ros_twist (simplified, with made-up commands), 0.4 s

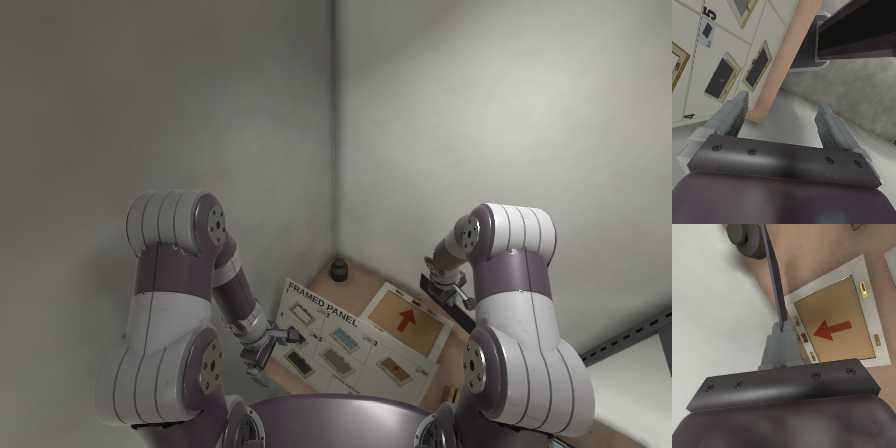R 427 -328 228, 6 -39 -92, -56 75 -35, 2. L 248 172 200, -10 -15 -98, -97 24 6, 94. Base. Camera 25 2 911, 73 2 -69, 3 -100 0

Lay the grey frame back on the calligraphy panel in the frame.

right_twist: {linear: {x: 0.094, y: 0.163, z: -0.083}, angular: {x: -0.08, y: 0.10, z: 0.57}}
right_gripper: {position: 0.000}
left_twist: {linear: {x: 0.000, y: 0.002, z: 0.000}, angular: {x: 0.00, y: 0.00, z: 0.00}}
left_gripper: {position: 0.094}
cmd_vel: {linear: {x: 0.000, y: 0.000}, angular: {z: 0.000}}
